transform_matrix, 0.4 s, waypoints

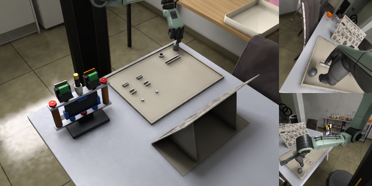R 134 514 858, -3 -2 -100, 93 37 -3, 26, tips 20 25 149, 20 87 150, 8 52 89, -14 48 79. Base. Camera 1455 265 1778, -70 3 -71, 4 100 1
matrix: -0.369 0.929 -0.026 0.134 0.929 0.369 -0.019 0.514 -0.008 -0.031 -0.999 0.858; gripper: 0.026; thumb: 0.020 0.025 0.149; index: 0.020 0.087 0.150; middle: 0.008 0.052 0.089; ring: -0.014 0.048 0.079
base: 0.000 0.000 0.000

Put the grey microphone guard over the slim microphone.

matrix: -0.377 0.925 -0.035 0.117 0.926 0.377 -0.017 0.530 -0.003 -0.039 -0.999 0.837; gripper: 0.025; middle: 0.008 0.053 0.090; ring: -0.014 0.048 0.080
